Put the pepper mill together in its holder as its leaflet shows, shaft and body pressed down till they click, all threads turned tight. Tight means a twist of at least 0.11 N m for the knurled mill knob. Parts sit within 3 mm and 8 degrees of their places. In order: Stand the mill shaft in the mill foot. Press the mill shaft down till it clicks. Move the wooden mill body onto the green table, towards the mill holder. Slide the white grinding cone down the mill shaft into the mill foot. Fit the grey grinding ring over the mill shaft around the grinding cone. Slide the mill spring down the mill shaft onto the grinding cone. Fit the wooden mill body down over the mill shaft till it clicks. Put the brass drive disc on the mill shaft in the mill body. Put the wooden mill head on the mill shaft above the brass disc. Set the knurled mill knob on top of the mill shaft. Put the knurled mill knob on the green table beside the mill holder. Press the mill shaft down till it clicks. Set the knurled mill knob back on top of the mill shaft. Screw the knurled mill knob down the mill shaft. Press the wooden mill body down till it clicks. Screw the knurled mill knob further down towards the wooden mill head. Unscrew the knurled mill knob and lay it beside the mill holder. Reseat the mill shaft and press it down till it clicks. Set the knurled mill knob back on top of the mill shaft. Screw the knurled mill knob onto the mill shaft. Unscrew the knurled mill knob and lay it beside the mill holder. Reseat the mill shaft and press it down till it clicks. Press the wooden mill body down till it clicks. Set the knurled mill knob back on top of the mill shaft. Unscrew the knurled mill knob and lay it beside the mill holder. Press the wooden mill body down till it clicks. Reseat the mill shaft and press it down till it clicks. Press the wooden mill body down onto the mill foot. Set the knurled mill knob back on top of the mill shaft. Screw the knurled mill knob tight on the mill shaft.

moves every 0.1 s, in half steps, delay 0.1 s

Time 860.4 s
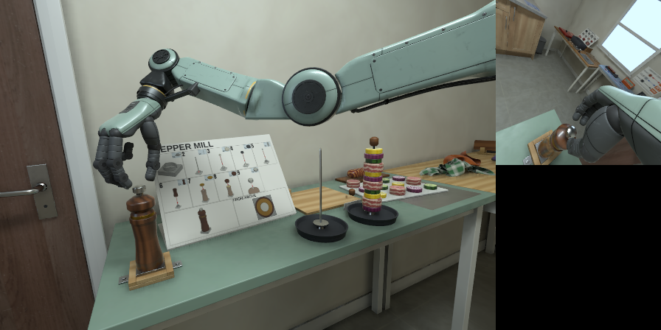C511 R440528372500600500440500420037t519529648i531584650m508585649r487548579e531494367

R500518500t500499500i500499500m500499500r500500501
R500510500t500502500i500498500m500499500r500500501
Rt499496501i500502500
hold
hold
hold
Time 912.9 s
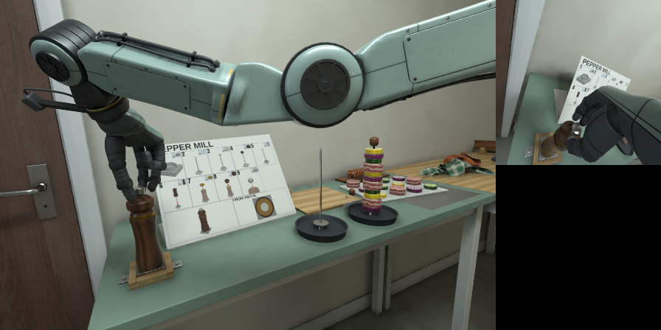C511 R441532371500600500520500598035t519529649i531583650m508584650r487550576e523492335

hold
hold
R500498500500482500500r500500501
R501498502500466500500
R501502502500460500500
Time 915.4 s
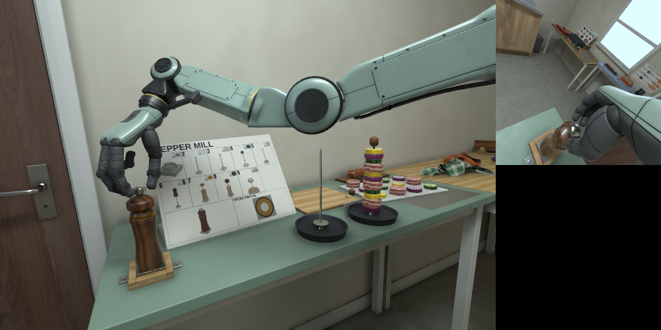C511 R440531372500600500439500420034t519529649i531583650m508583650r487548580e531496367

hold
R500498500
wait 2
Rt500502500i500498500m500498500
Rt500505500i500496500m500495500
Rt500505500i500496500
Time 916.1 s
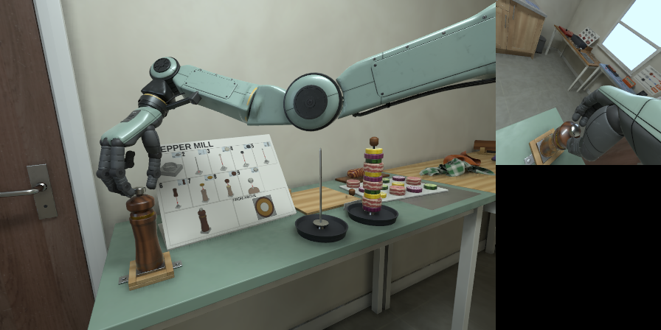C511 R440531372500600500440500420032t520530649i531582650m508582650r487548580e531495367

Rt500505500i500495500m500495500
Rt500504500i500495500m500495500
Rt500504500i500495500m500495500
Rt500504500i500495500m500495500
Rt499500500i499500500m500495500
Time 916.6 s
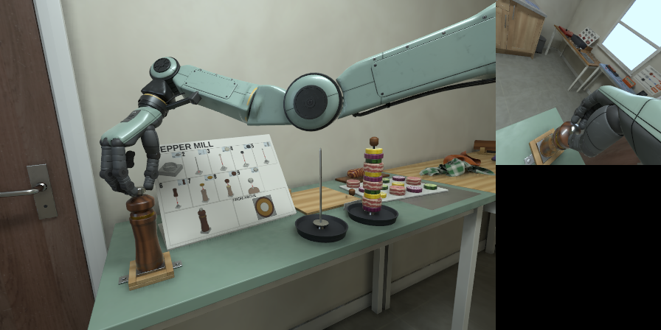C511 R440531372500600500440500420020t520536649i531575650m508575650r487548580e531495367

Rt500508498i499497499m500497499r500500499
Rt502522493i498491497m500491496r500500497
Rt503532488i498486495m499487493r500500496
Rt502524491i498488496m499489494
Rt502524491i498487495m499488494r500500496
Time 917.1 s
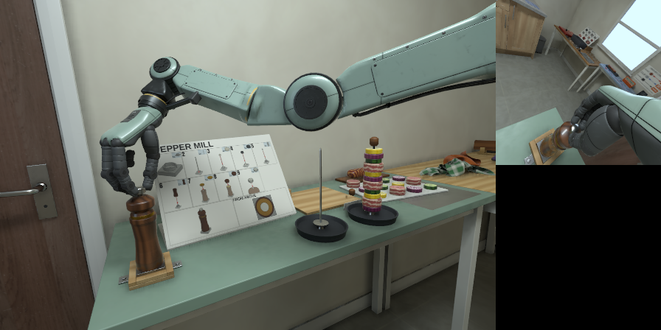C511 R440531372500600500440500420015t520539648i531574650m508573650r487548577e531495367

Rt502525491
Ri498486496m500488495r500500497
Rt502526491m500487495r500501497
Rt502527490m500487494r500501497
Rt503528490i498486495m499486494r500501497
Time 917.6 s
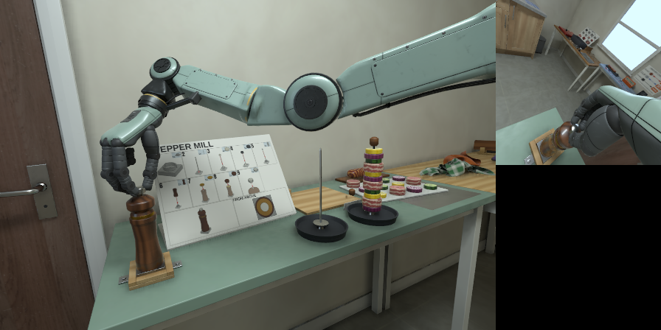C511 R440531372500600500440500420015t520539648i531573650m508573650r487549572e531495367

Rt503529489i497485494m499486493r500501497
R500496500
R500492500t503530488m500485493r500501498
R500492500r500502499
R500494500t503531487i498484494
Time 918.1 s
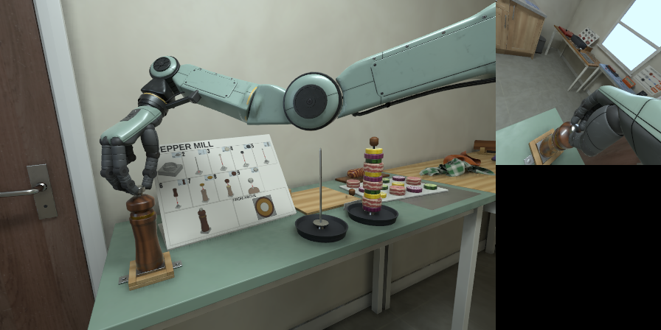C511 R440530372500600500440500420015t520539648i530573650m508572650r487550568e531495367

Rt503532487
Rm498484492
R500504500t503534486i497483494m498483492
R500508500
R501510502
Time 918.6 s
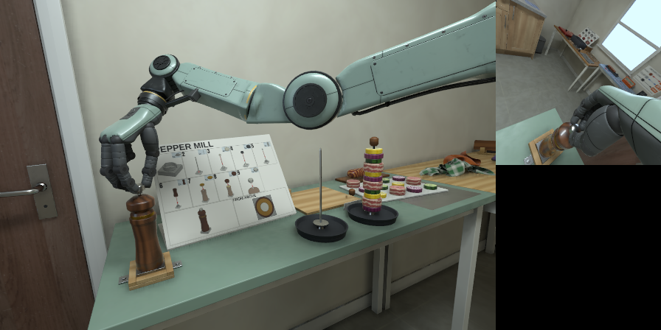C511 R440530372500600500440500420014t519540648i532573650m507572650r487552568e531495367

R501510502
R500512500
R500516500
R500520500
R500524500
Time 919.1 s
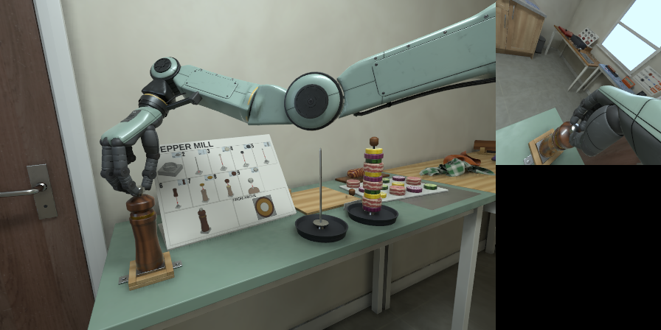C511 R440531372499600500440499420013t519540648i532572650m507572649r487552568e531495367

R500526500
R500526500
hold
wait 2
R501524502
R501520502500502497500
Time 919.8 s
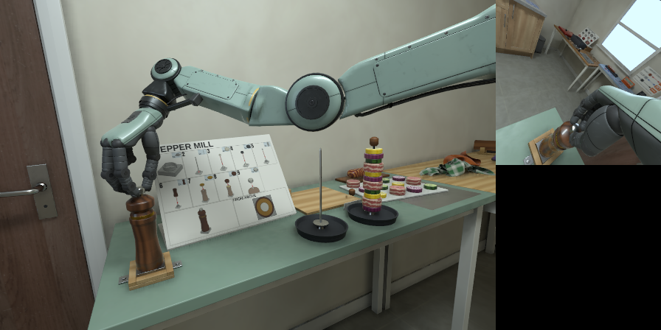C511 R440531372499600500440499420013t519540648i532573650m507572649r487552568e531496367

R498520501500512497500
R498520501500522497500
R500520500500534497500
R500520500500542497500
R502520499500538497500
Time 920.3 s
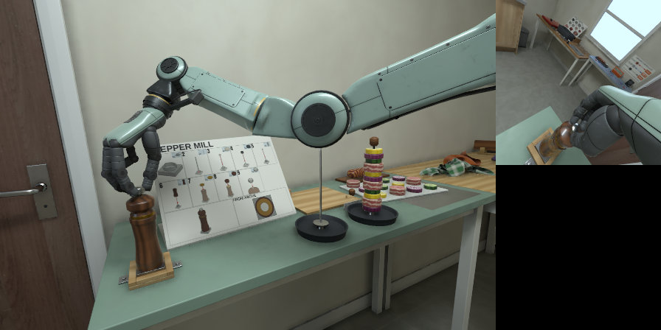C511 R440531372499600500422499438013t517540648i532572650m507572649r487552568e534506365

R502520499500528497500t508533486
R500520500500516497500
hold
hold
R500520500500512497500
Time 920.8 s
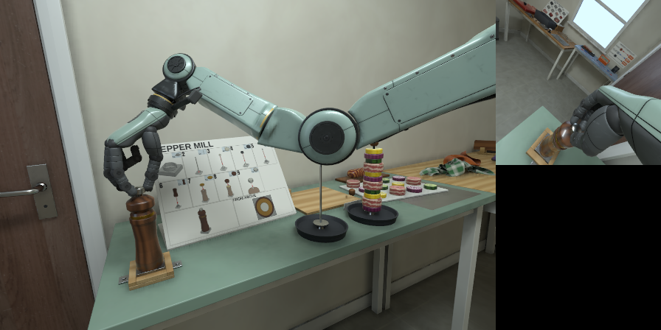C511 R440531372499600500414499449013t517540648i533572650m507572649r487552568e536511363

R500520500500524497500
R500520500500536497500
R500520500500542497500
R500520500502538499500
R499520498502528499500
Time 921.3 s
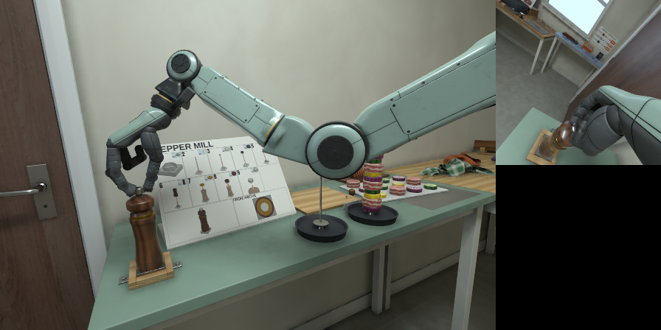C511 R441531372499600500403499478013t518541648i533573650m507572649r487552568e539518359

R499520498500516497500
R500520500
hold
hold
R500520500499512498500t508532486i495483493
R500520500499526498500
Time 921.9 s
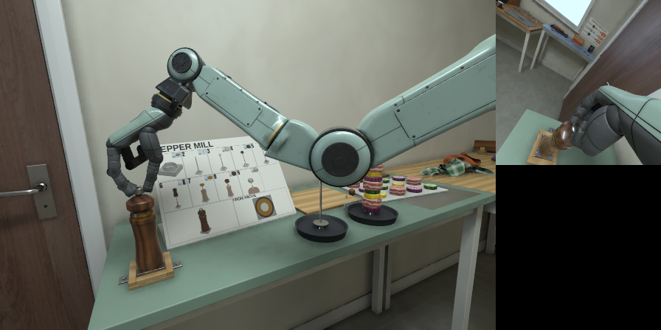C511 R441531372499600500401499486013t518541648i533573650m507572649r487552568e539520357

R500520500500536497500
R499520498500540497500
R499520498500538497500
R502518499500530497500t505531488i496479493
R502520499500516497500
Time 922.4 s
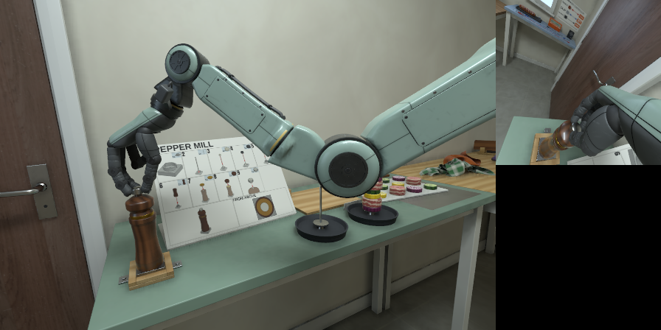C511 R440531372498600500402498518013t521542647i532575650m507571649r487552568e540523352

hold
hold
hold
R499520498500512497500
R499520498500526497500
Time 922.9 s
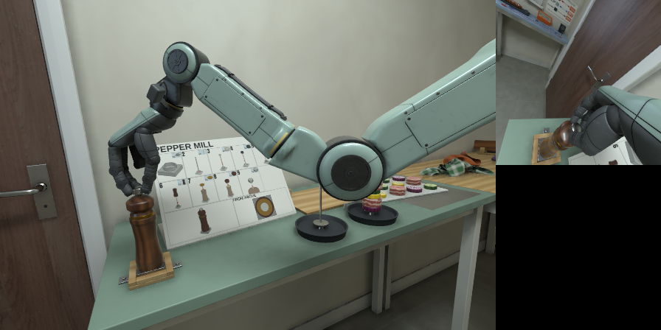C511 R441531372499600500403499524013t520541648i532574650m507571649r487552568e540524351

R499520498500536497500
R500520500500540497500
R500520500500538497500
R499520498500530497500t504531487i495480492m500486493
R499520498500516497500
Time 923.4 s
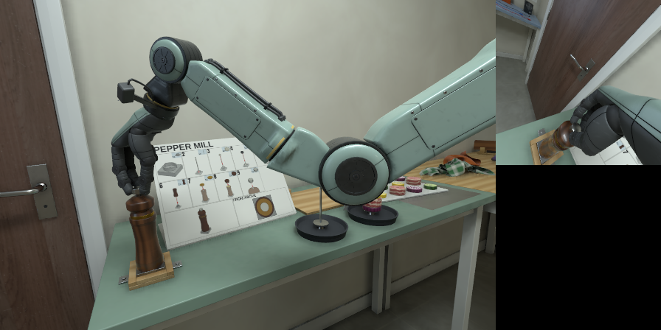C511 R441531372499600500417499556013t520541648i532574650m507571649r487552568e538523345

hold
hold
R500518500500512497500
R500518500500526497500
R499520498500536497500
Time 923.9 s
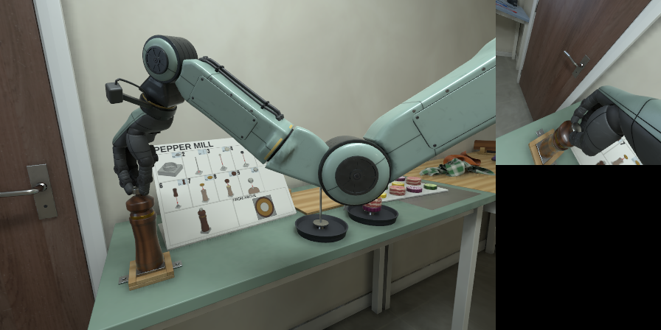C511 R441531372499600500424499565013t520541648i531575650m506571649r487552568e537522343

R499518498499542498500t503531487
R499518498499538498500
R500518500500528497500
R500518500500516497500
hold
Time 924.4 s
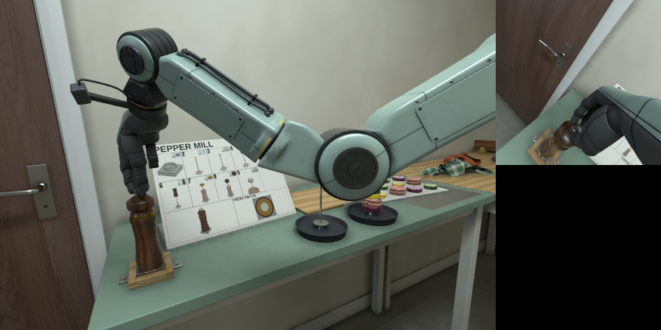C511 R441531372499600500446499584013t520541648i531575650m506571649r487552568e534519340

hold
R500518500500512497500
R500518500500526497500t502531487m501487494
R499518498500536497500
R499518498500540497500
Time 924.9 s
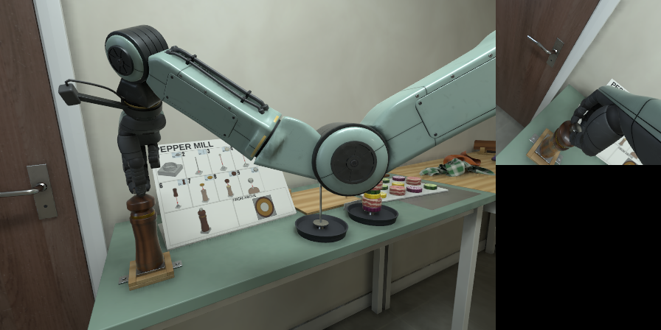C511 R441531372499600500457500590013t519541648i531575650m506571649r487552568e533517338

R499518498500538497500
R500518500499530498500
R500518500499516498500
R500518500500506497500
hold
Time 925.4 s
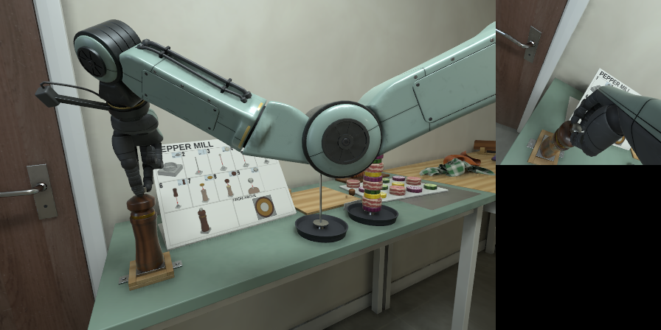C511 R441531372499600500482500598013t517541647i531574650m507572649r487552568e529509336

hold
R500518500499512498500
R500518500499524498500
R499518498500534497500t505530488m500484493
R499518498500542497500
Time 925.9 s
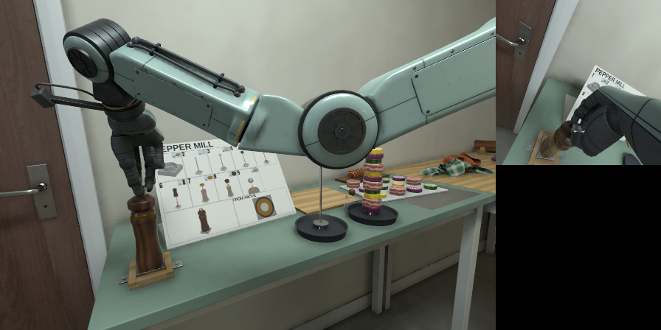C511 R441531372499600500494500600013t517541647i531574650m507573649r487552568e528506336

R499518498499538498500
R499518498500528500500
R500518500500516497500
hold
R500518500499502498500t507530488
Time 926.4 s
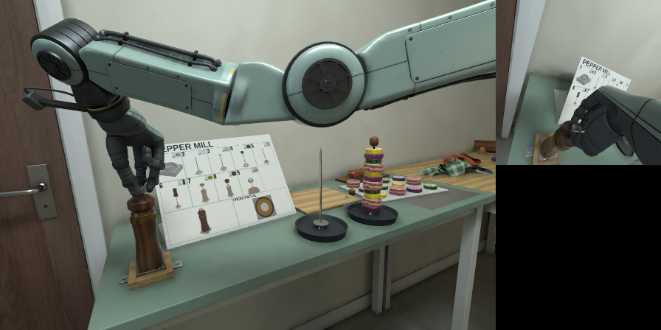C511 R441531371500600500520500598013t517541648i531574650m507572649r487552568e523492335

hold
hold
R500514500
R500510500
R500506500
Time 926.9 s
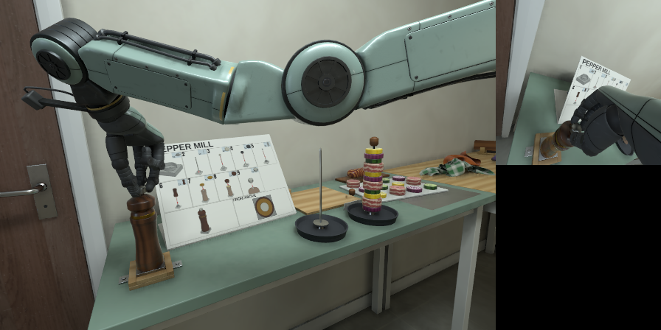C511 R441531371500600500520500598013t518541648i531574650m507572649r487552568e523492335

R500504500
hold
R501504502
hold
hold
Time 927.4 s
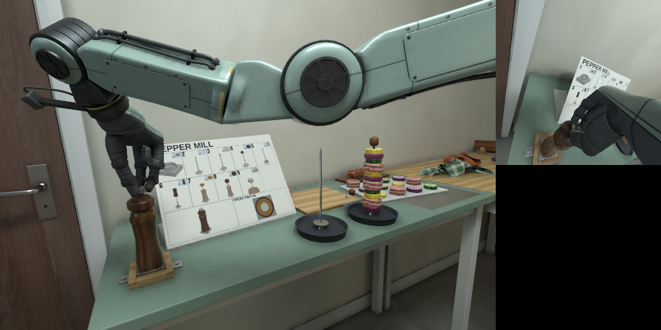C511 R440531371500600500520500598013t519541648i531575650m507572649r487552568e523492335

Rt503523492i497484495m500489496
Rt501508498i499495499m500496499
Rt500499500i500501500m500501500
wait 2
Rt500500499i499500500m500501500
Rt500498500i500503500m500504500
Rt500493500i499506499m500509500r500498503
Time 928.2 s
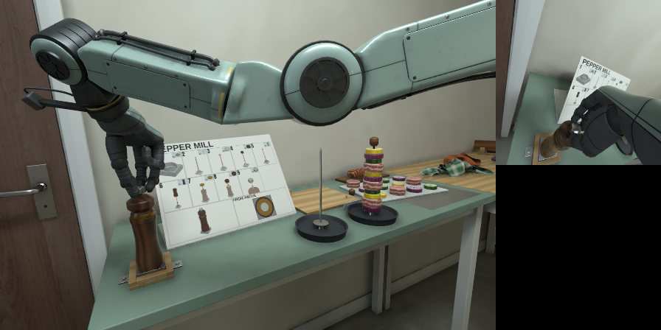C511 R441531371500600500520500598018t519538648i531577651m507573649r487552568e523492335

R500502500t501490500i499508499m501511500r500497507
Rt501491501i500504500m501506501r500497508
Rt501497501i500501500m501502501r500498507
Rr500499505
hold
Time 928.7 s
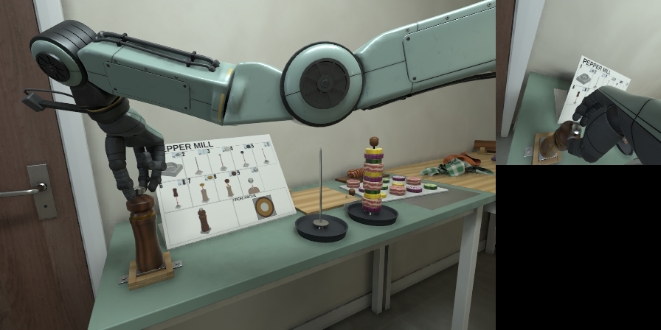C511 R441532371500600500520500598036t519528649i531583650m508583650r487548577e523492335

Rr500500502
hold
hold
R500500500500482500500
R500500500500466500500
R501500502500458500500
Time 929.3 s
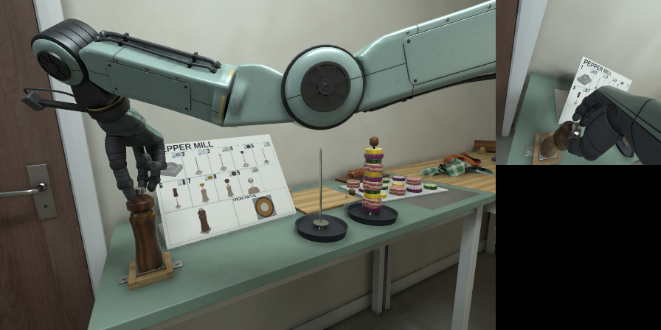C511 R440532371500600500511500599035t520529649i531583650m508583650r487548579e525499335

R501498502500450500500
R501500502500444500500
R500500500498440501500
R501500502498432501500
R501500502500424500500
